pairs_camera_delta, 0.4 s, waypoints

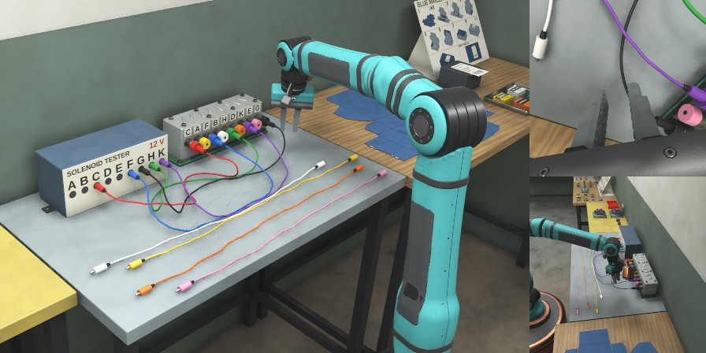R 67 -138 1823, -7 77 64, -100 -7 -2, 23. Camera 865, 6 -87 -49

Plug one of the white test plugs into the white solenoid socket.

position x=+58 y=+37 z=-12 rotation rx=-2.1 ry=+25.2 rz=+14.2
